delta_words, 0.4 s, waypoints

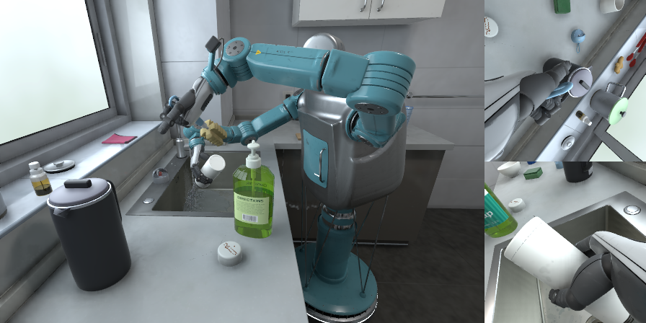R -116 418 855, 74 61 -27, -56 34 -76, 40, tips 13 21 123, 21 76 124, 5 75 124. L -198 98 526, -100 0 -2, 0 -95 32, 0, tips 65 -96 79, 23 -44 60, 5 -43 55. Base. Camera 695, -1 39 92, 100 1 0

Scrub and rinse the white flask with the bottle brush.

R right 20 up 41 near 23 tipnear 17 tipright 15 close 14t506533490i499474493m500490497 L right 0 tipaway 0t499500500i500498496m501495496 B500500500
